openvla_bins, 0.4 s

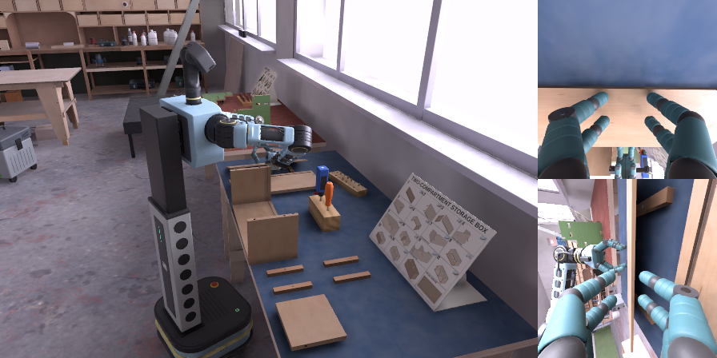R 11 -88 2016, -22 -1 98, 10 99 3, 30, tips 18 -23 131, 19 23 131, -19 23 131, -19 -23 131. L -33 -110 2207, 16 97 -20, 97 -12 23, 49, tips 18 33 131, 19 -32 131, -19 -33 131, -19 33 131. Base. Camera 1735, -1 -90 -43

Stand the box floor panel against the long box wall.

122 132 157 133 128 129 10 128 134 126 128 119 125 128 119 125 128 137 125 128 128 128 128 128 128 115 128 128 128 128 128 128 128 128 128 128 128 128 128 128 128
